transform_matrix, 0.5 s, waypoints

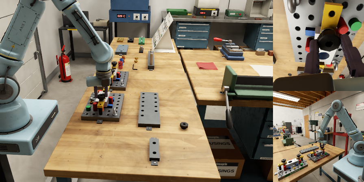R 436 139 95, 0 1 -100, -95 -32 0, 33. Base. Camera 617 -812 600, -4 89 -45, 100 5 2
matrix: 0.323 -0.946 0.001 0.436 -0.946 -0.323 0.009 0.139 -0.008 -0.004 -1.000 0.095; gripper: 0.033
base: 0.000 0.000 0.000

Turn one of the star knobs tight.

matrix: -0.720 -0.694 -0.002 0.431 -0.694 0.720 0.004 0.120 -0.001 0.004 -1.000 0.095; gripper: 0.001
